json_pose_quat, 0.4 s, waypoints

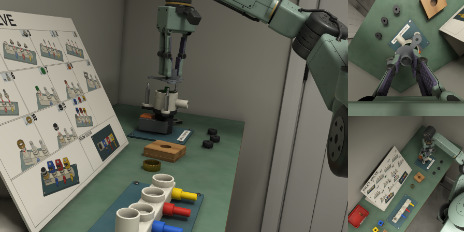R 617 -346 169, 0 -1 -100, 70 72 -1, 26. Base. Camera 410 593 261, 19 -96 -21, -97 -22 10
{"arm": {"position": [0.617, -0.346, 0.169], "rotation": [0.001, -0.377, -0.926, 0.004], "gripper": 0.026}, "base": [0.000, 0.000, 0.000]}

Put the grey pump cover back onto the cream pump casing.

{"arm": {"position": [0.622, -0.335, 0.165], "rotation": [0.001, -0.378, -0.926, 0.001], "gripper": 0.020}}
